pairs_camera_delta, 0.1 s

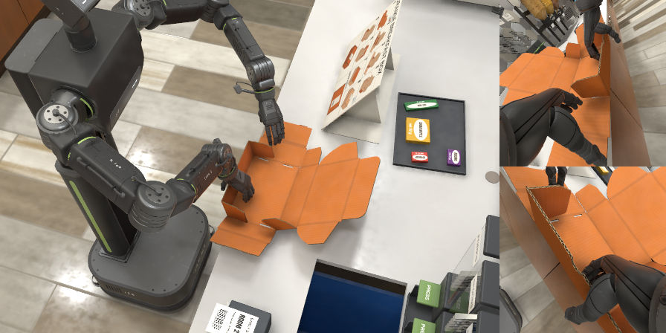R -46 71 1659, -28 52 80, 96 19 21, 55, tips 13 6 104, 18 73 105, 3 73 105, -11 73 102, -23 75 92. L 55 -112 1752, 2 56 83, -31 -78 54, 81, tips 13 10 103, 18 -89 104, 3 -90 105, -11 -90 102, -24 -88 86. Base. Camera 2323, -3 -56 -83

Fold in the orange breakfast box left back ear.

R: position x=+0 y=+5 z=+7 rotation rx=+0.0 ry=-1.2 rz=+0.7 grip=+11 thumb thumb_x=-1 thumb_y=+0 thumb_z=+0 index index_x=+0 index_y=+18 index_z=-3 middle middle_x=+1 middle_y=+4 middle_z=+0 ring ring_x=+0 ring_y=+0 ring_z=+0 little little_x=+0 little_y=+0 little_z=+0 | L: position x=+51 y=-27 z=+16 rotation rx=-0.2 ry=-2.6 rz=-3.7 thumb thumb_x=+0 thumb_y=+0 thumb_z=+0 index index_x=+0 index_y=+0 index_z=+0 middle middle_x=+0 middle_y=+1 middle_z=+1 ring ring_x=+0 ring_y=+0 ring_z=+0 little little_x=+0 little_y=+1 little_z=+0
